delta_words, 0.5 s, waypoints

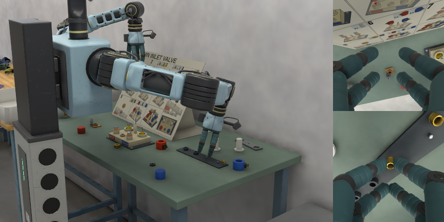R 131 546 1466, -24 97 4, -15 0 -99, 5, tips 19 -8 131, 19 13 132, -19 7 131, -19 -6 131. L -132 321 1921, 0 100 0, 35 0 -94, 24, tips 19 20 131, 19 -20 131, -19 -19 131, -19 19 131. Base. Camera 1354, 0 27 96, 100 1 0

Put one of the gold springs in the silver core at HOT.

R left 3 up 46 away 4 tipaway 0 close 5t500506498i500490496m500495498r500505498 L right 0 open 1t500500501i500500500m500500500r500500500
